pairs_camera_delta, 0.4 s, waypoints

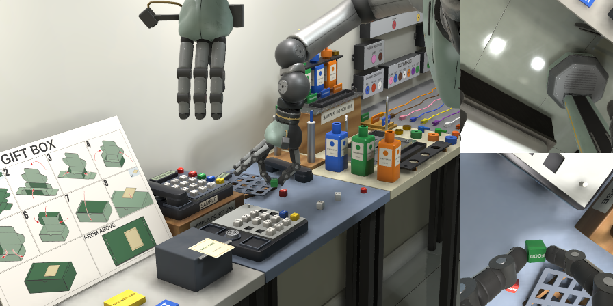R 111 60 1896, -18 94 30, -98 -16 -9, 15, tips 0 -17 145, 23 97 134, 0 15 147, -23 95 135. L -29 -86 1130, 4 95 31, 16 -31 94, 126, tips 0 76 145, 23 -74 147, 0 -74 147, -23 -74 147. Base. Camera 743, -3 -95 -31

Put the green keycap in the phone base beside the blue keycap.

R: position x=-7 y=+22 z=-64 rotation rx=-1.4 ry=-39.8 rz=-13.3 grip=-15 thumb thumb_x=+0 thumb_y=+3 thumb_z=-1 index index_x=+0 index_y=-1 index_z=+0 middle middle_x=+0 middle_y=-5 middle_z=-2 ring ring_x=+0 ring_y=+2 ring_z=-1 | L: position x=-1 y=+0 z=+0 rotation rx=+0.0 ry=+0.0 rz=+0.0 | base forward=+0 left=+0 turn_left=+0.0
